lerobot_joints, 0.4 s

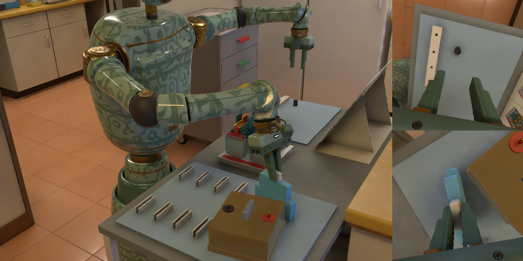R joints 93 28 -81 74 -143 103 29, 648 -196 128, 24 -7 -97, -28 -96 0, 11. L joints 86 90 -68 100 132 -120 -41, 405 533 190, 0 0 -100, 100 -2 0, 36. Torso joints 261. Base. Camera 1043 -1094 725, -53 73 -43, 82 57 -5
{"right_j1.pos": 92.6, "right_j2.pos": 28.4, "right_j3.pos": -81.3, "right_j4.pos": 74.1, "right_j5.pos": -143.4, "right_j6.pos": 103.5, "right_j7.pos": 29.2, "right_grip.pos": 10, "left_j1.pos": 86.2, "left_j2.pos": 89.8, "left_j3.pos": -68.0, "left_j4.pos": 99.6, "left_j5.pos": 131.9, "left_j6.pos": -119.7, "left_j7.pos": -40.6, "left_grip.pos": 32, "t1.pos": 260.9, "forward.pos": 0.0, "left.pos": 0.0, "turn_left.pos": 0.0}

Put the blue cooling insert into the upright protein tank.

{"right_j1.pos": 95.7, "right_j2.pos": 28.6, "right_j3.pos": -81.6, "right_j4.pos": 74.8, "right_j5.pos": -142.6, "right_j6.pos": 106.6, "right_j7.pos": 28.5, "right_grip.pos": 0, "left_j1.pos": 86.2, "left_j2.pos": 89.9, "left_j3.pos": -68.0, "left_j4.pos": 99.7, "left_j5.pos": 132.0, "left_j6.pos": -119.6, "left_j7.pos": -40.7, "left_grip.pos": 32, "t1.pos": 260.9, "forward.pos": 0.2, "left.pos": 0.2, "turn_left.pos": 0.0}
